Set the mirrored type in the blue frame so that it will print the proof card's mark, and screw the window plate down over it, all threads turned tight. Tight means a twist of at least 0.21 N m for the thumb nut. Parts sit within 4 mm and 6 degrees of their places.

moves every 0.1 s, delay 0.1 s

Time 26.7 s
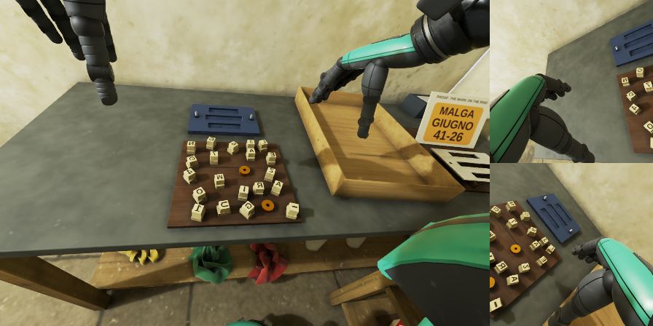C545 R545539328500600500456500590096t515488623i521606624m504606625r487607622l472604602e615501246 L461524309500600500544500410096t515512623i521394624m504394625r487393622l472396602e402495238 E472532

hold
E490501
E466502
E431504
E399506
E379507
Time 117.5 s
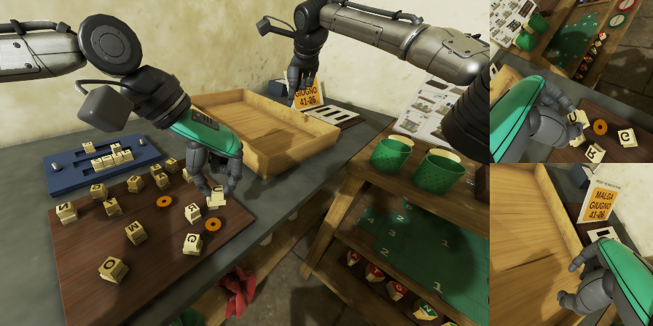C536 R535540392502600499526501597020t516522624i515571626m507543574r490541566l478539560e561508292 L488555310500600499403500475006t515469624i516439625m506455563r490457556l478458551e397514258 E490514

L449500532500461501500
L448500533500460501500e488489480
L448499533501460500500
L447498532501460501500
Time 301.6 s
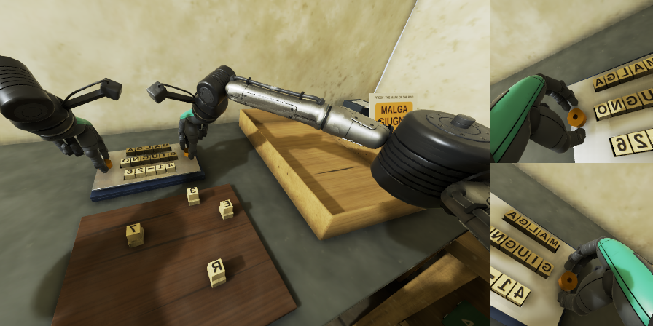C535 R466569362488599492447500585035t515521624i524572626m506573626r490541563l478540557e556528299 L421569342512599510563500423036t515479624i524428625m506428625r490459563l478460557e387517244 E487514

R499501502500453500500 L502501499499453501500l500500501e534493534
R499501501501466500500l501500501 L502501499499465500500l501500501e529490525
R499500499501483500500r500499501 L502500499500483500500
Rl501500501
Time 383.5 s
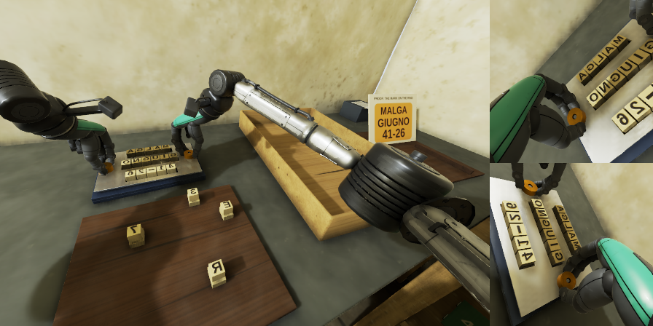C535 R466571363500600500409500542020t515528624i523564625m506563626r490543556l478542551e550539299 L422571342500600500522500402020t519471624i524435625m504437624r490457556l478458551e385519242 E487514

Rt502525491 L502500500500504500500
Rt503528489i498484494m500484493 Lt492467486
Rt504532487i498482494m500483492 L502500500500503500500
Rt503525491i498486495m500486494 Lt491467486
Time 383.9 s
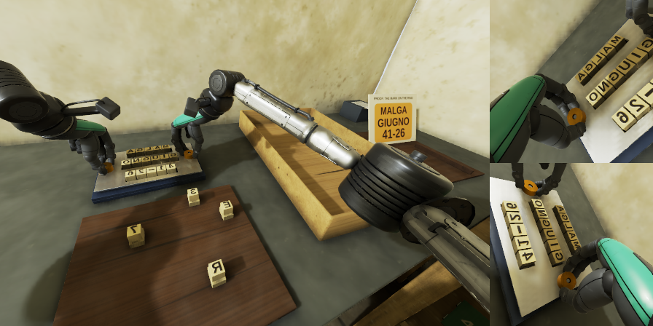C535 R466571363500600500409500542021t515528624i524564625m506563626r490543556l478542551e550539299 L422571342500600500519501402020t519471624i523435625m504437624r490457556l478458551e385519242 E487514

Rt502527490i497485495m499485493
Rt502525491i497486495m500486494
Rt502527490i497485495m500485494 Lt490467486m502512495
Rt502524492i498486496m500487495
Rt503529489i497484494m499484493 Lt496475491i498515495m501509496
R500500499500504499500t503532487i497482493m499483492 L501499500t497491498i500505499m499504499
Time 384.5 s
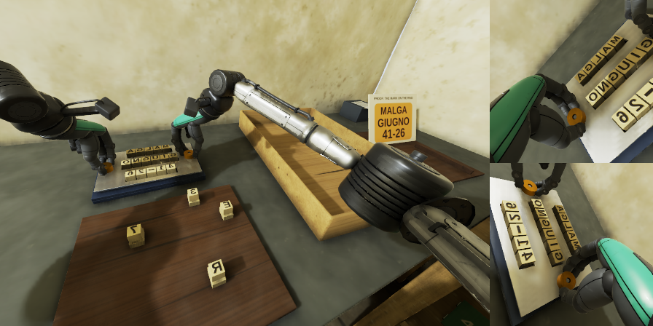C535 R466571363500600500409500542021t515528624i524564626m507564626r490543556l478542551e550539299 L422571342500600501518501402020t518472624i523435625m506436625r490457556l478458551e385519242 E487514

R500500499500508500500t504533486i497481493m499482491 L501498500t502500500i500499500m498501499e501496500
R500500500500510500500 L501496500t502501500i500498500m499499500
R501500500500510500500t504530488i497484494m499483492 L501494499t501501500i500497500
R500500499500510500500t504524492i497487496m499487494 L500491499500501500500t501501500i500497500m500498500
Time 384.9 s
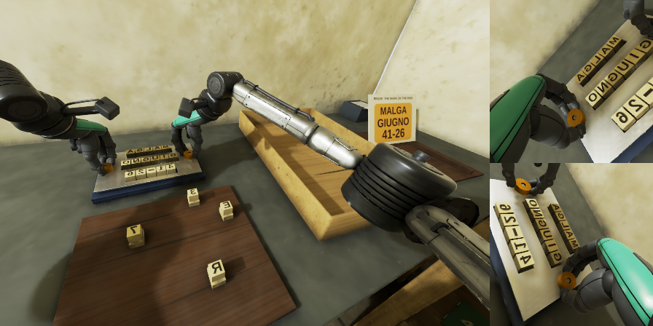C535 R466572363500600500413500549020t514528624i524563625m507564626r490543556l478542551e551539299 L422571342500600500517500402024t518474625i524434626m504435625r490457556l478458551e385518242 E487514

R500500499500509500500 L500486499500502500500t500506499i500495500m500495499r500501501l500501501
R501500500500508500500t505527490i498486495m499485493 L500478500500504500500t498507500i500494500m501491500r500500503
R501500500500508500500t506531488i498484494m499483492 L500472500500506499500m502493500r500501504l501502505
R500500500500508500500t506534486i497482493m499481491 L499466500499507500500t497503500r500502507l501501504
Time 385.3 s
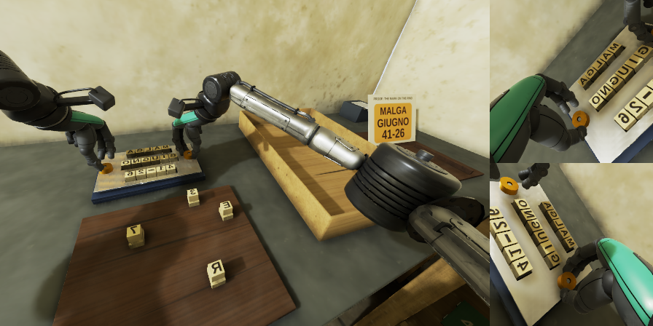C535 R466572363500600500420499560021t513528624i524563626m507564625r490543556l478542551e552538299 L422565342500600501514501401033t518478624i524429626m504430625r490458557l478459551e385517241 E487514

R500500500499507500500t507534486 L500463499499508500500t498501500l501501506
R500500499499506500500i496483494 L501463500500508500500r500501504e503489498
R500500499500505499500t509534486 L501467500500508500500r500500502l500501504e503489498
R501500499500505499500 L500475500500507500500r500500502l500500502
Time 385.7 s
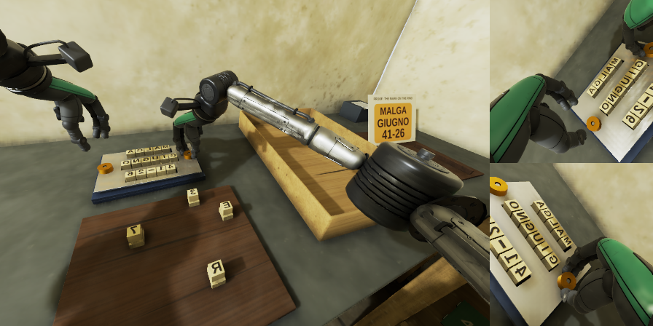C535 R466572363499600500426500568020t511528624i525562625m508564625r490543556l478542551e552538299 L422551342500600500504500400039t515481624i524426626m506426625r490460564l479460557e386514241 E487514

R501500499500504500500 L500483499l500500501
R500500499500503500500 L500492499500502500500
R500500499500502500500
Rt510534485
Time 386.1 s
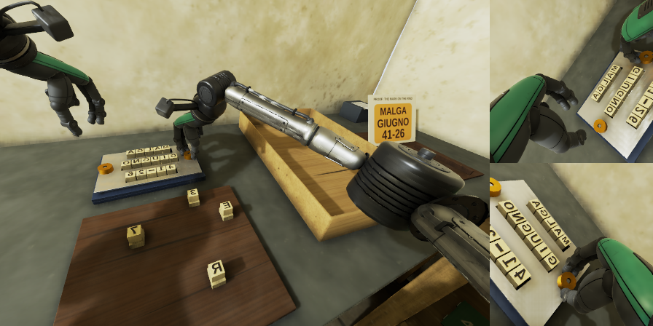C535 R466572363500600500430500572020t512528624i525562625m508564625r490543556l478542551e552538299 L422544342500600500497500400039t515481624i524426626m506426625r490460566l478461559e386512241 E487514

hold
hold
R500500499500503500500
R500500499500506500500t511534485e500495501
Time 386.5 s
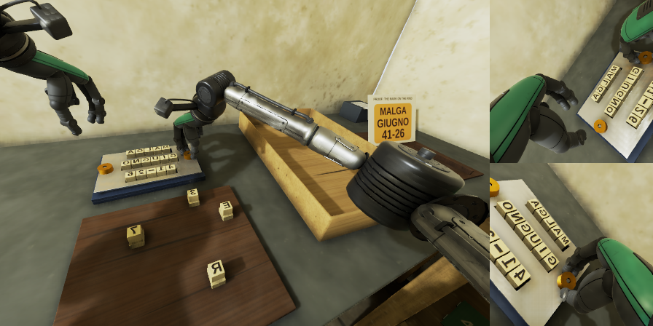C535 R466572363500600500431500572020t513528624i525563625m508564625r490543556l478542551e552538299 L422544342500600500497500400039t515481624i524426626m506426625r490460566l478461559e386512241 E487514

R500500500500507500500
R500500500500507500500
R500500499499506500500
R500500499499506500500
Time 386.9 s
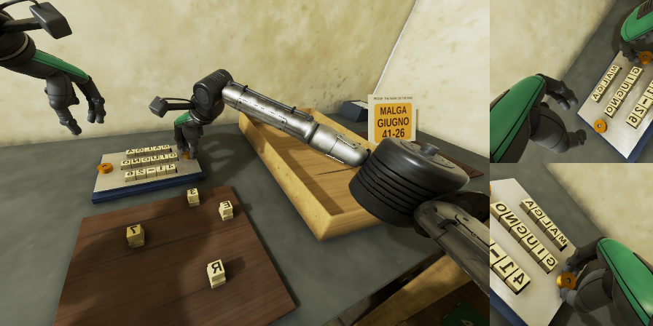C535 R466571363500600501437499578020t514528624i525563625m508564625r490543556l478542551e552536300 L422543342500600500497500400039t515481624i524426626m506426625r490460566l478461559e386512241 E487514

R499500499500506500500
R499500499500505499500
R500500499500504499500
R500500500500504500500t513534485m497480491 L500500500
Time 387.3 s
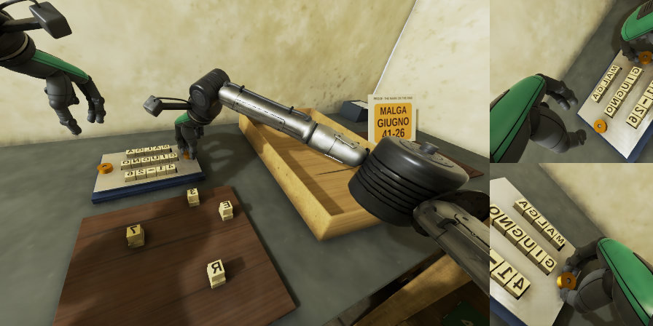C535 R466571363500600500443500582020t513528624i525563625m508564625r490543556l478542551e552536300 L422543342500600500497500400039t515481624i524426626m506426625r490460566l478461559e386512241 E487514

hold
R500500499500502500500
hold
hold
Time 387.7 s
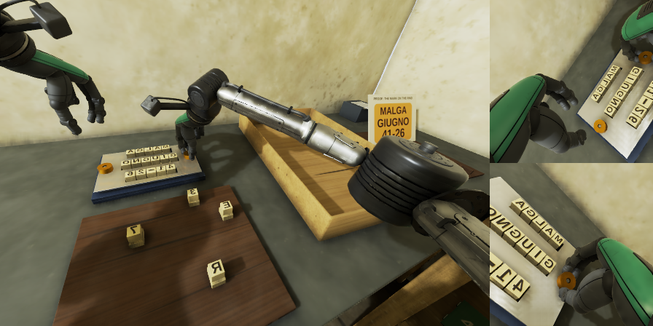C535 R466571363500600500445499584020t515528624i525563626m506563625r490543556l478542551e552536300 L422544342500600500497500400039t515481624i524426626m506426625r490460566l478461559e386512241 E487514

R499500499499504500500
R499500499499507500500
R499500499500508500500
R500500500500508500500
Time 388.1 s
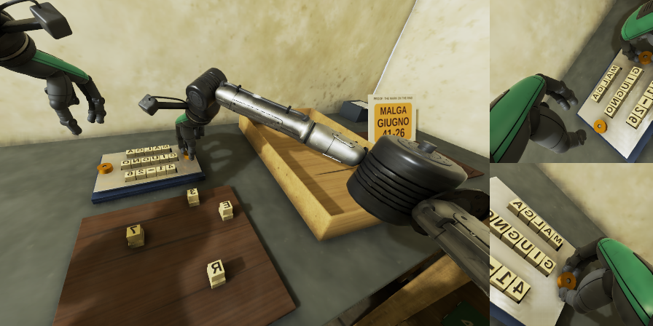C535 R466571363500600500449500586020t515527624i525563626m506563625r490543556l478542551e551535300 L422544342500600500497500400039t515481624i524426626m506426625r490460566l478461559e386512241 E487514

R500500500500508500500
R499500500500507500500
R499500500500506499500
R499500499500506499500t510535485i496482493m499482492
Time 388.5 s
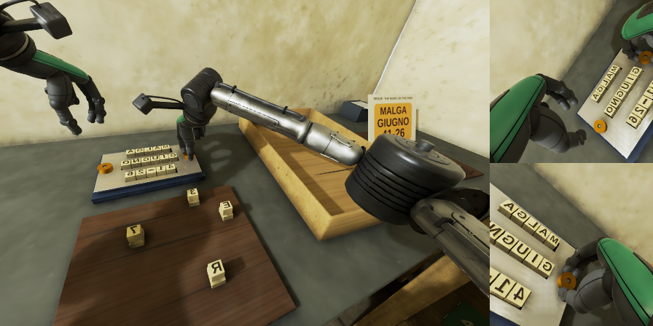C535 R466571363500600500457500590020t516527624i525563626m506563625r490543556l478542551e550535300 L422544342500600500497500400039t515481624i524426626m506426625r490460566l478461559e386512241 E487514

R500500499500505500500
R500500500500504500500
R500500500499503500500
R500500500500503500500
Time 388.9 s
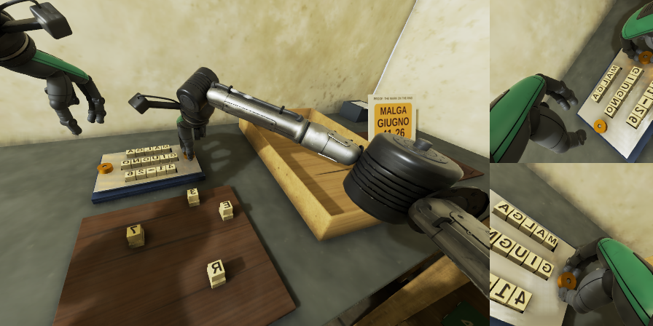C535 R466571363500600500462500593020t515527624i524563626m506563626r490543556l478542551e549535299 L422544342500600500497500400039t515481624i524426626m506426625r490460566l478461559e386512241 E487514

R500500500500502500500
hold
hold
R500500500500504500500
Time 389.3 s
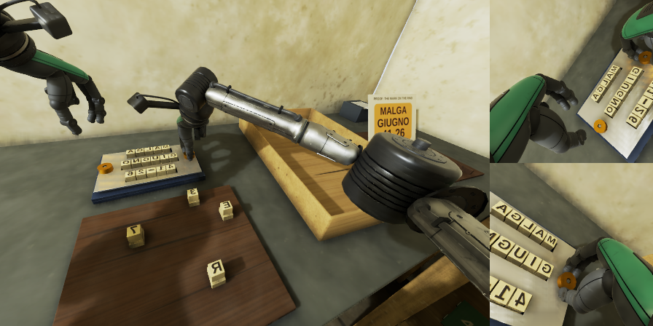C535 R466571363500600500464500593020t515527624i524563626m506563626r490543556l478542551e549535299 L422544342500600500497500400039t515481624i524426626m506426625r490460566l478461559e386512241 E487514

R500500500500507500500
R499500500500508500500
R500500500500508500500
R500500500500508500500
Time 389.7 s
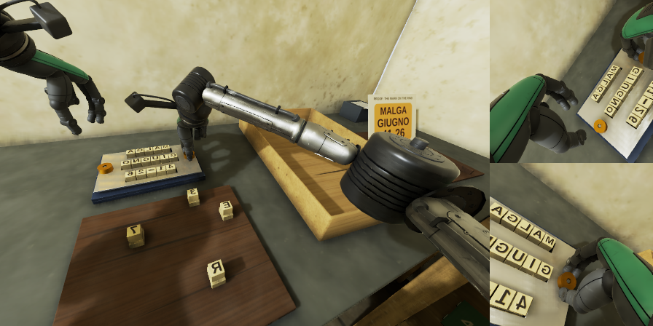C535 R466571363500600500470500595021t515527624i524563626m506563626r490543556l478542551e548534299 L422544342500600500497500400039t515481624i524426626m506426625r490460566l478461559e386512241 E487514

R500500500500507500500
R500500500500507500500
R500500500499506500500
R500500500499505500500
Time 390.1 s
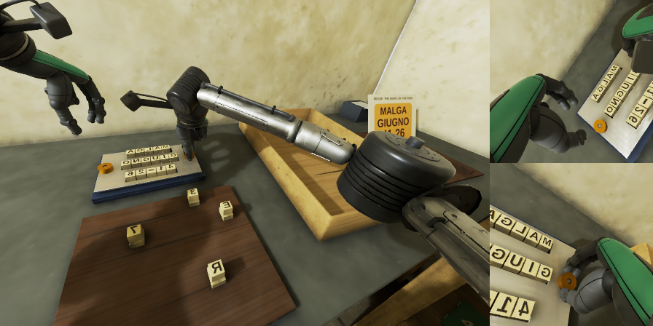C535 R465571363500600501478499598021t513527624i524562625m506564626r490543556l478542551e547534299 L422544342500600500497500400039t515481624i524426626m506426625r490460566l478461559e386512241 E487514

R500500500500505499500e497495499
hold
R501501500500503500500
Rt515535485m499481491
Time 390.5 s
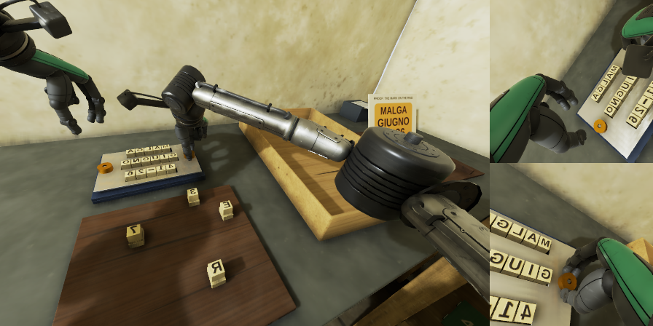C535 R465571363500600501483499599020t512527624i524562625m506564626r490543556l478542551e545533299 L422543342500600500497500400039t515481624i524426626m506426625r490460566l478461559e386512241 E487514

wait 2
R501499500t509519495i498491497m500490496
Rt499500500i500499500m501500500
R501497501t500499500i500501500m501501500
R501495500t501499500i500502500m500502500
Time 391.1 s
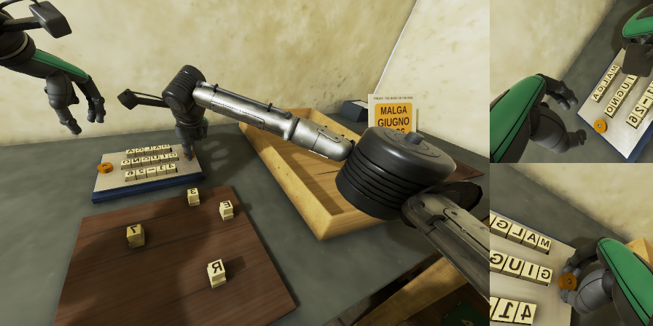C535 R465571363500600500483500599022t511527624i524562625m506565626r490543556l478542551e546533299 L422543342500600500497500400039t515481624i524426626m506426625r490460566l478461559e387512241 E487514

R500490500500499500500t501499500i499502500m500502500
R499484499500496500500t501498500i500502500m500503500
R500477499500488500500t502493500i500508500m500507500r500500503l500499503
R500472499500479500500i500509499m500507499r500499504
